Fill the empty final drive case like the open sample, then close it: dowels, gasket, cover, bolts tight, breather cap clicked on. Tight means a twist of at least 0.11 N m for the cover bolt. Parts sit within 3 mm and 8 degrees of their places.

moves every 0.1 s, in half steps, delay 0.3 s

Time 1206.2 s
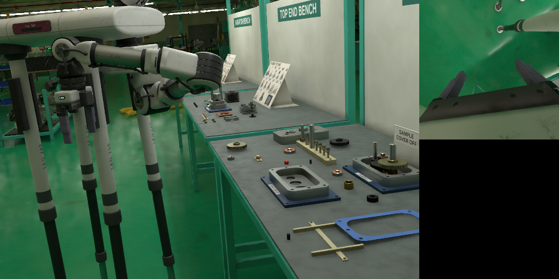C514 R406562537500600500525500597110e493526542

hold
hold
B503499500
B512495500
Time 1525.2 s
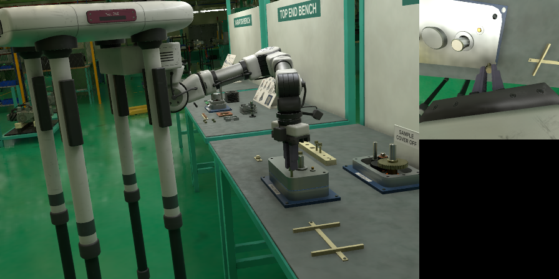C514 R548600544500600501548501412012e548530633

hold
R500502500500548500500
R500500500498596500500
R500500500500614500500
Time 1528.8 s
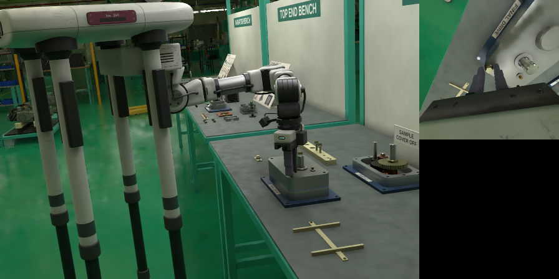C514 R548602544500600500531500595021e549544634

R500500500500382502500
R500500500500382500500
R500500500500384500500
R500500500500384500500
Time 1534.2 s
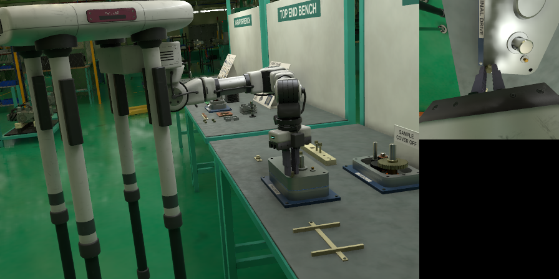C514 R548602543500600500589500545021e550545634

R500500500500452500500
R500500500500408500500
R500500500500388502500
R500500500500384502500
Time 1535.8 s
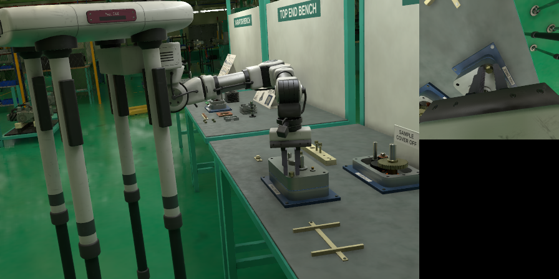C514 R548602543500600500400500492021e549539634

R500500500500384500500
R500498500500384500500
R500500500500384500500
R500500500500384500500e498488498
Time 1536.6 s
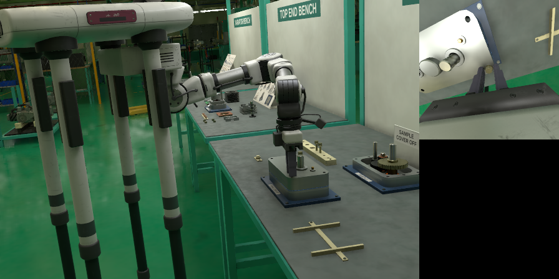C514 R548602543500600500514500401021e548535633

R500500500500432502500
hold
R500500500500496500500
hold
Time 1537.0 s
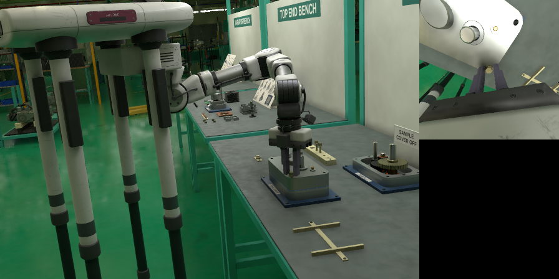C514 R548602543500600500583500444013e547530633

hold
R500500500500550500500
R500500500500598500500
R500500500500614500500e505524505
R502500500500616500500
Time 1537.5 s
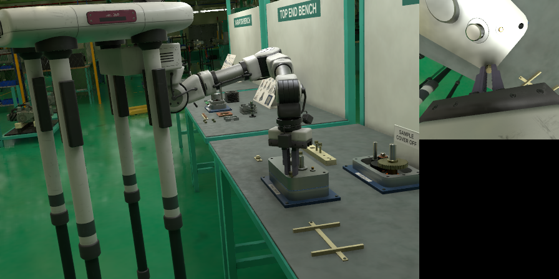C514 R548602543500600500581500442012e548531633

R502500500498616500500
R502500500498616500500
R502500500500616498500
R502500498500616498500
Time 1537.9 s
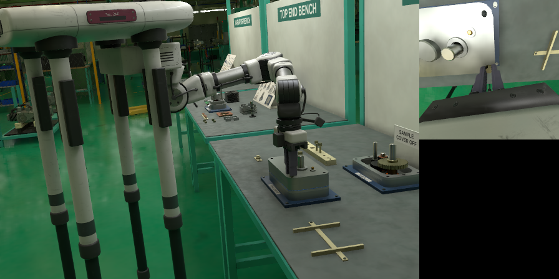C514 R548602544500600500520501402012e548534633

R502500498498618500500
R502500498498618500500e502520502
R500500498500616500500
R500500498500616500500
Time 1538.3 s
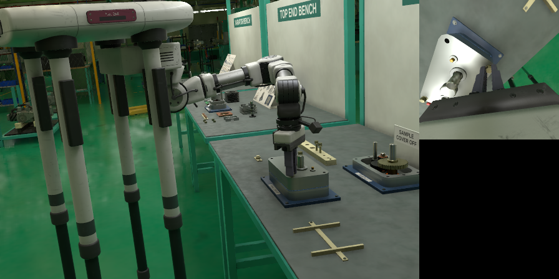C514 R548602544500600501438500421012e549537634

R500500498498616500500
R500500498498616500500
R500500498498618500500
R500500498500618500500
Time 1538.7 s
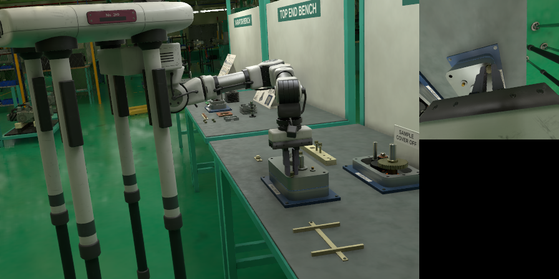C514 R548602544500600501400500497012e549540634

R500500498500616500500
R498500498498616500500
R498500498498616500500e502518502
R498500498500616500500
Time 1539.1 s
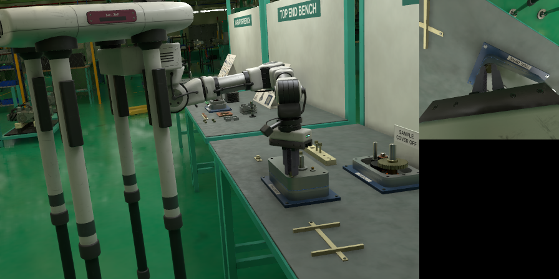C514 R548603544500600501434500575012e549542634

R498500498500618500500
R498500498500618500500
R498500500500616500500
R498500500500608500510e500510500
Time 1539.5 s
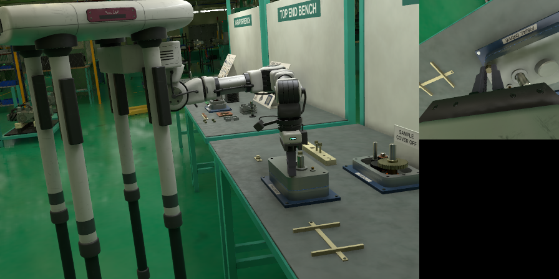C514 R548603544500600500525500597012e549545634

R498500500500568500509
R498500500500526500500
hold
R500500500500492500500
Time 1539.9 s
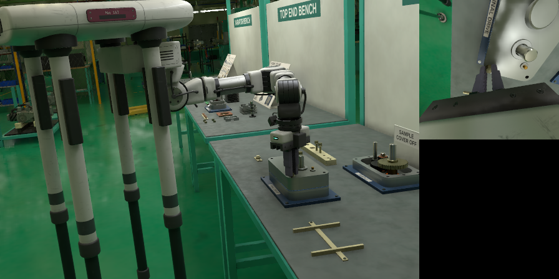C514 R548603543500600500584500555012e550546634

R500500500500450500500
R502500500500406500500
R500500500500388500500
R500500500500384500500
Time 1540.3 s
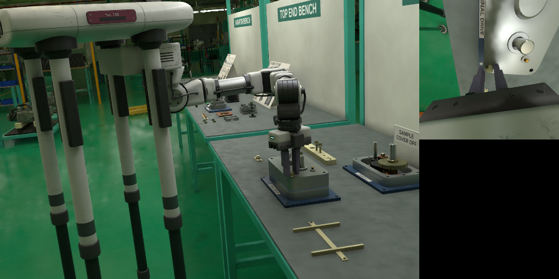C514 R548603543500600500586500551021e549546634

R500500500500384500500
R500500500500384500500
R500500500500384500500e500498500
R500500500500384500500
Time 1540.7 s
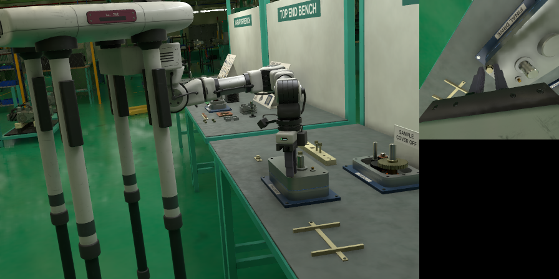C514 R548603543500600500531500595021e549544634

R500500500498382500500
R500500500498382500500
R500500500500384502500
R500500500500384502500
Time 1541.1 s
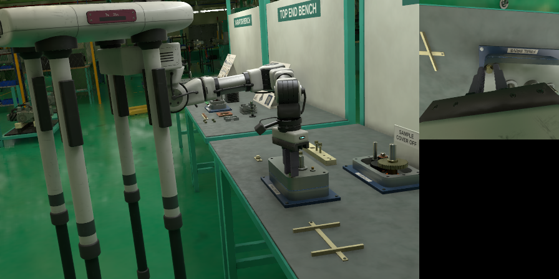C514 R548603543500600501448500585021e549543634

R500500500500384500500
R500500500500384500500e500496502
R500500500500384500500
R500500500500382500500
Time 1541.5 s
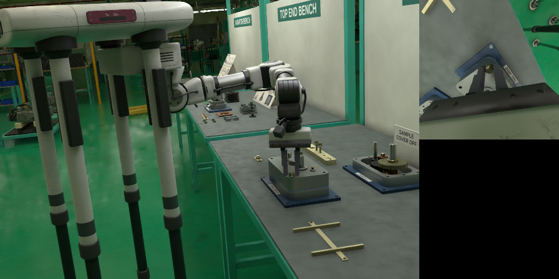C514 R548603543500600500401500514021e549541634

R500500500500382500500
R500500500500384500500
R500500500500384500500
R500500500500384500500
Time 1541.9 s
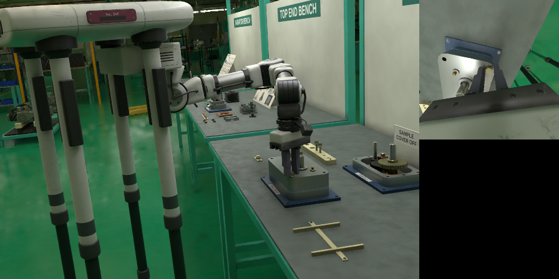C514 R548603543500600500433500425021e549538634

R500500500500384502500
R500500500500384502500
R500500500500384500500
R500500500500392500479
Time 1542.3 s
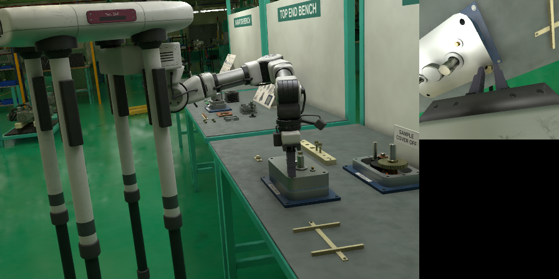C514 R548603543500600500514500401021e548534633

R500500500500432500500
R500500500500474500500
R500500500
hold
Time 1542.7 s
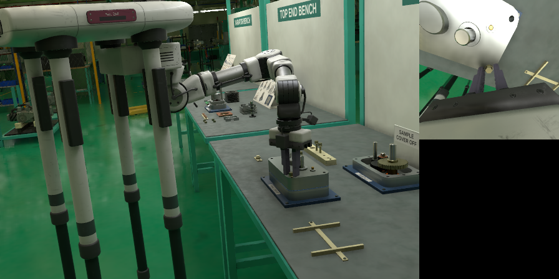C514 R548603543500600500577500436021e548531633

hold
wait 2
R500500500500548500500e502514498
R500500500500598500500
R500500500500616500500
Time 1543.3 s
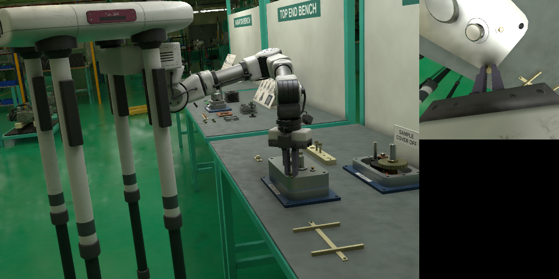C514 R548603543500600500584500445012e548531633

R500500500500616500500
R500500498500616500500
R500500498500616500500
R500500498500616500500
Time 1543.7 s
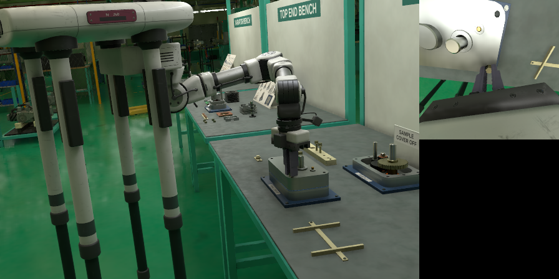C514 R548603544500600500531500405012e548535633

R500500498498618500500e502518500
R500500498498618500500
R500500498498616500500
R500500498498616500500
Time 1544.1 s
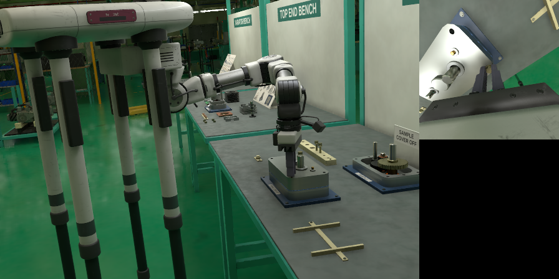C514 R548603544500600501447500415012e549538634

R498500498498616500500
R498500498498616500500
R498500498500618500500e502516500
R498500498500618500500
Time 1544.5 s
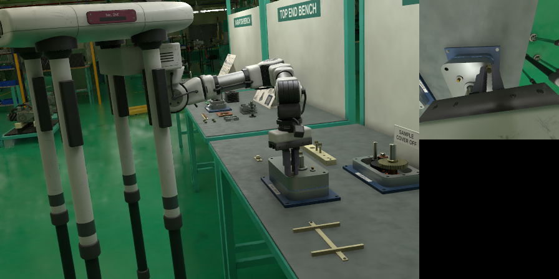C514 R548603544500600500401500486012e549540634

R498500498500616500500
R498500498500616500500
R498500498500618500500
R498500498500618500500
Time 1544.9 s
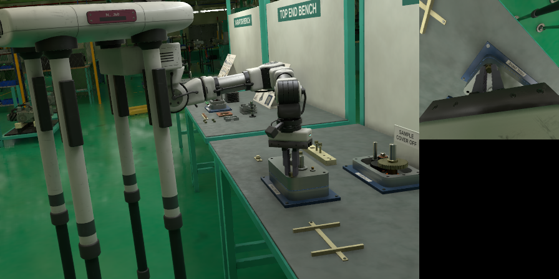C514 R548603544500600500419500558012e549542634

R498500498500616500500
R498500500500616500500
R498500500500618500500e500512498
R498500500500618500500
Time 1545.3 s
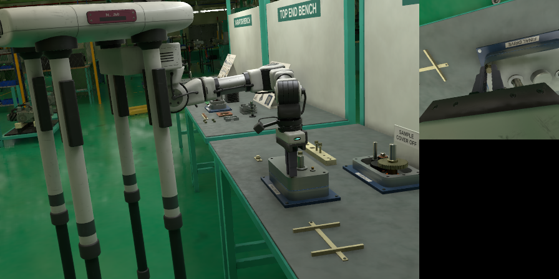C514 R548603544500600500503500600012e549544634

R498500500500608500510
R498500500500568500509
hold
R498500500500504500500
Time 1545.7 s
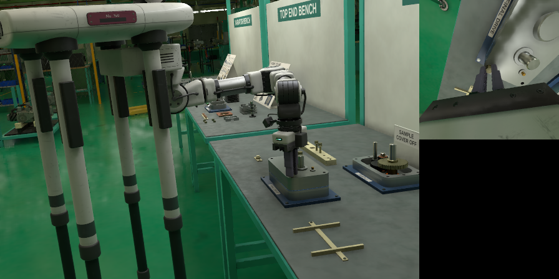C514 R548603544500600500578500562012e549546634

hold
hold
R502500500500492500500
R502500500500452500500
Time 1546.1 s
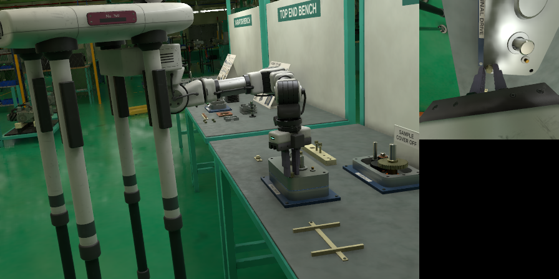C514 R548603543500600500589500545021e549546634

R500500500500408500500
R500500500500386500500e500498498
R500500500500384502500
R500500500500384502500
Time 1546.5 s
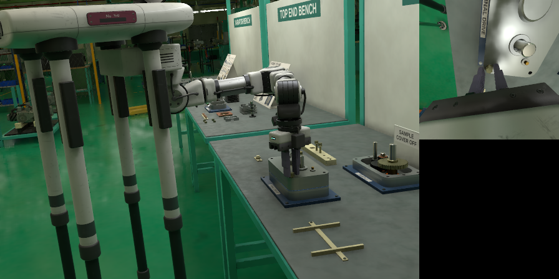C514 R548603543500600500582500558021e549545634

R500500500500384500500
R500500500500384500500
R498500500500382500500
R500500500500382500500
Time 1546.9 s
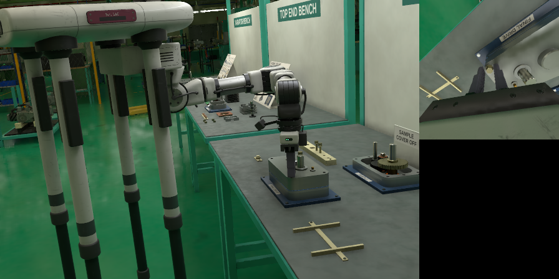C514 R548603543500600500510500599021e549545634

R500500500500384500500e500498500
R500500500500384500500
R500500500500384500500
R500500500500384500500
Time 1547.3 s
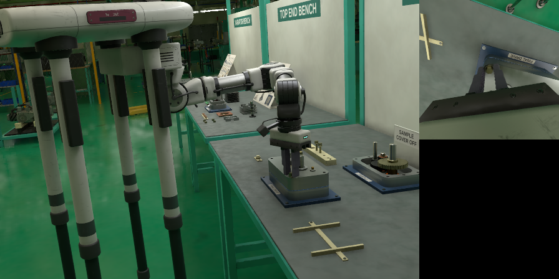C514 R548603543500600500423500563021e549542634

R500500500500384502500
R500500500500384500500
R500500500500382500500
R500500500500382500500
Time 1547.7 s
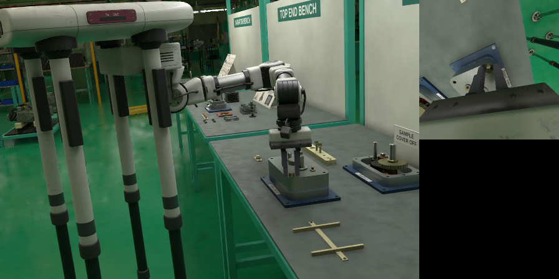C514 R548603543500600500400500493021e549541634

R500500500500384500500
R500500500500384500500e498490498
R500500500500384500500
R500500500500384500500
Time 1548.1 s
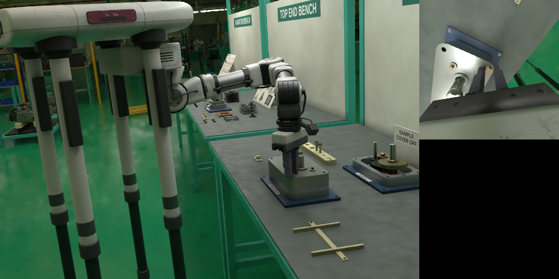C514 R548603543500600500451500413021e549537633

R500498500500384500500
R500498500500384500500
R500500500500392500479e498488498
R500502500500432500500
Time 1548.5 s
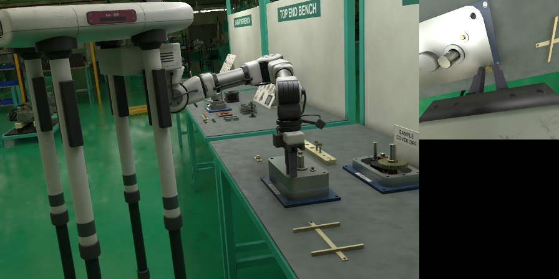C514 R548603543500600500525500403021e548535633

R500500500500474500500
R500500500
hold
hold
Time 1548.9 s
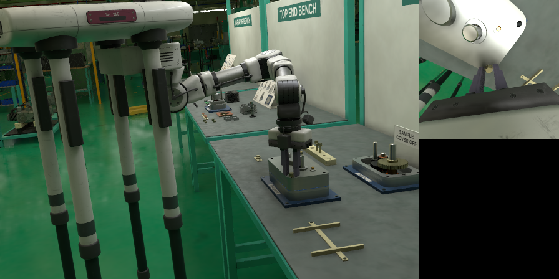C514 R548603543500600500583500445021e548532633

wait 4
R500502500
hold
hold
R500502500500548500500
R500502500500598500500
R500502500500616500500
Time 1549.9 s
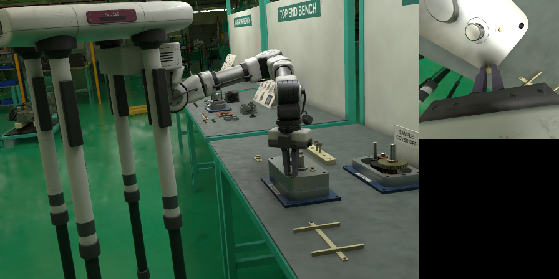C514 R548603543500600500584500445012e548532633

R500502500500616500500
R500502500500616500500
R502502500500616500500e503524505
R500502498500616500500
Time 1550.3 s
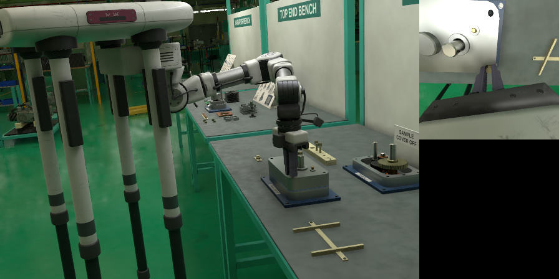C514 R548603544500600500521500402012e548535633

R500502498500618500500
R500502498498618500500
R500502498498616500500
R500502498500616500500
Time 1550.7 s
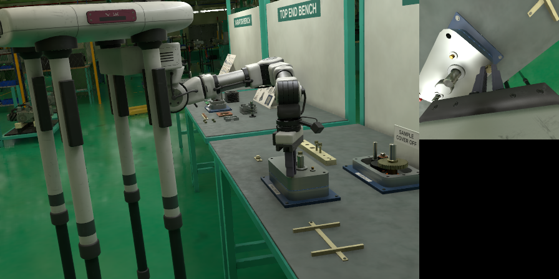C514 R548603544500600501438500422012e549539634

R500502498500616500500
R500502498500616500500
R500502498498618500500
R498502498498618500500
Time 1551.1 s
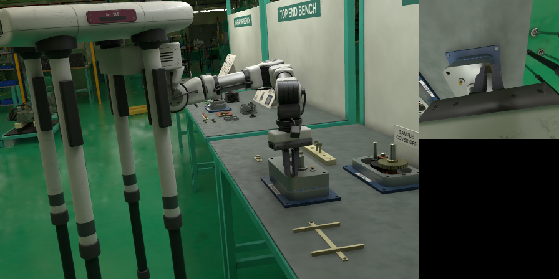C514 R548603544500600501401500486012e549540634

R498502498500616500500e502518500
R498502498500616500500
R498502498500616500500
R498502498500618500500
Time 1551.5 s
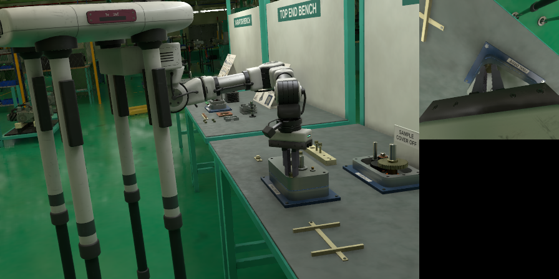C514 R548603544500600500426500567012e549542634

R498502498500618500500
R498502498500616500500
R498502500500616500500
R498502500500618500500e500512498
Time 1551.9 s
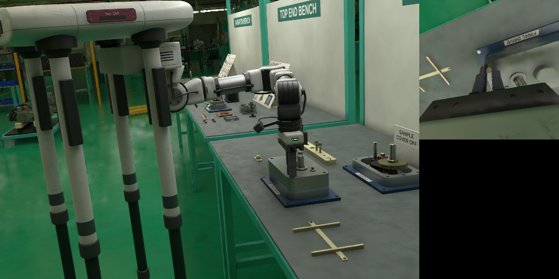C514 R548603544500600500504500600012e549544634

R498502500500610500500
R498502500500570500500
hold
R500502498500506500500
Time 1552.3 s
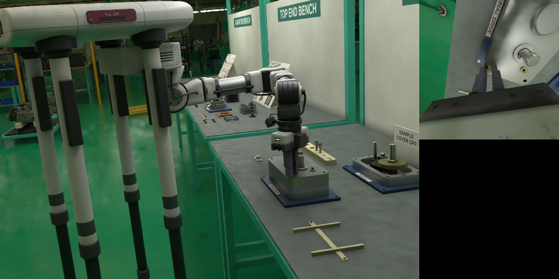C514 R548603544500600500578500563013e549545634

hold
hold
R500502498500500500510
R500502500500500500509
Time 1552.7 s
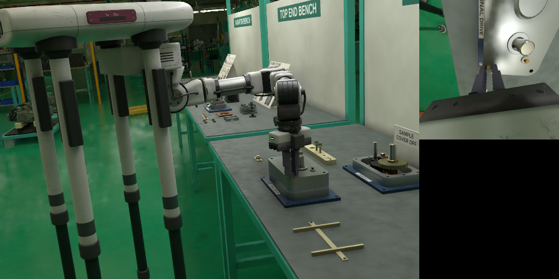C514 R548603544500600500589500545013e549546634

hold
hold
hold
hold
hold
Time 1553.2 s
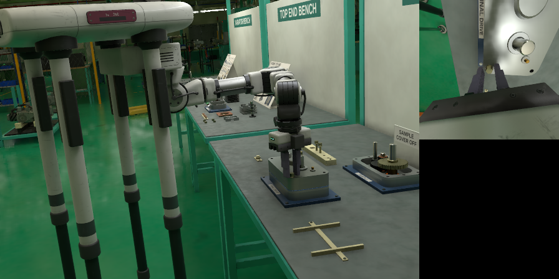C514 R548603543500600500589500545023e549546634

hold
R500472500
R500442502500498500500
R506422511500488500500
R514422527500472500500
R525442555500448500500
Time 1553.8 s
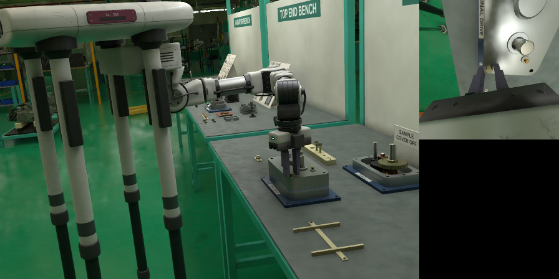C514 R548599544500600500589500545022e549543634

R534468581500426502500
R540492594500412502500
R544508597500406500503
R543516599500406500500
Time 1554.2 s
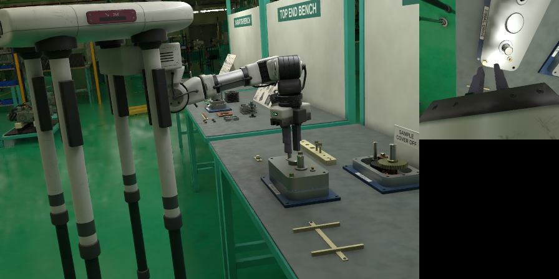C514 R551586550501600500578500563022e547537640

R543518599502406500500e459504582
R541516599502406500500e458506574
R543516599500406500500e456502567
R543516599500406500500
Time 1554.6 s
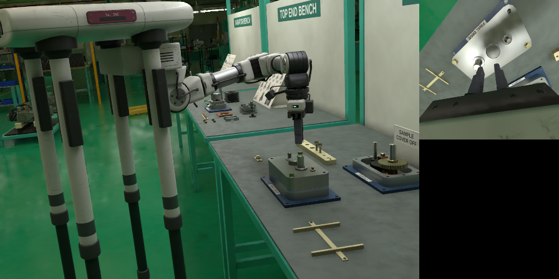C514 R560586571500600500520500598025e539535659

R543516599500406500500
R543514599500406500500
R543516599500406500503
R543516599500406500500
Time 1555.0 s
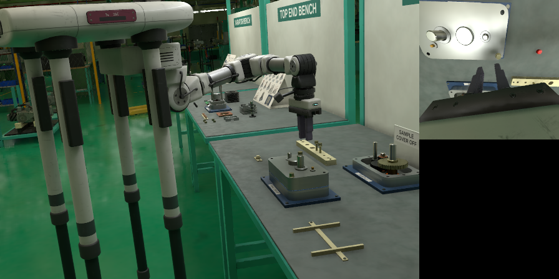C514 R569590593500600500451500587025e530535674

R544516597500408500500
R544516597500408500500
R543514599502406500500
R541514599502406500500
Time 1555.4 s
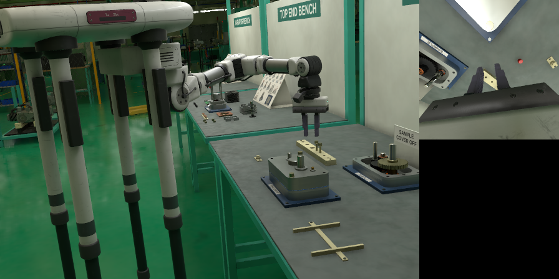C514 R578593615500600500406500534025e520535684

R540518593500412500500
R529530568500436498500
R516538537500464498500
R507526516500486500500
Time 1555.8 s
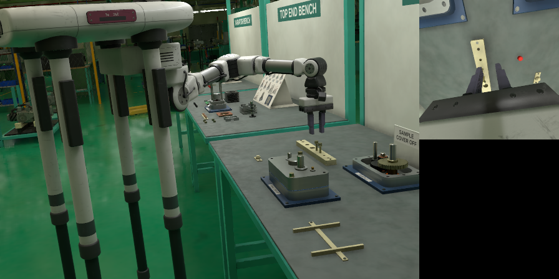C514 R587597636499600500406499465028e514535689

R504508503500496500500
hold
R498500498
hold
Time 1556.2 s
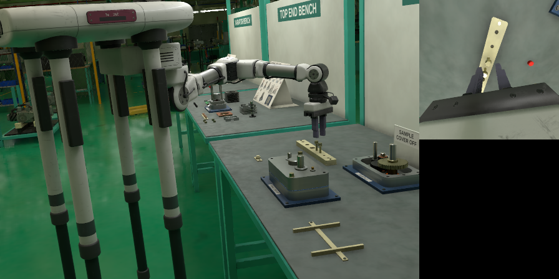C514 R591603646500600499423499436028e512538691

hold
hold
R500516500
R502532500
R502538498
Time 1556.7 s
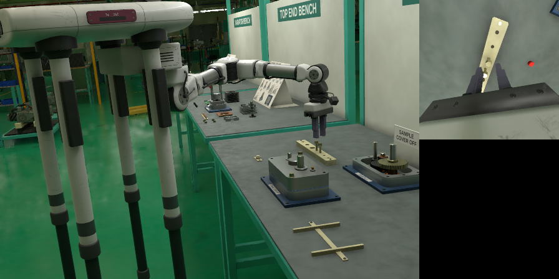C514 R591603646500600500423500436028e513538691

R500532498
R500518500
R500506502
R500500500
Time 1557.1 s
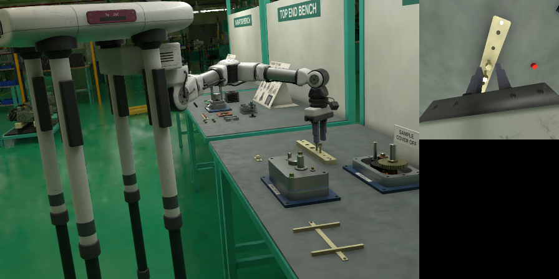C514 R591609646500600500423500436028e513541691

R500500500502500500472
hold
hold
hold
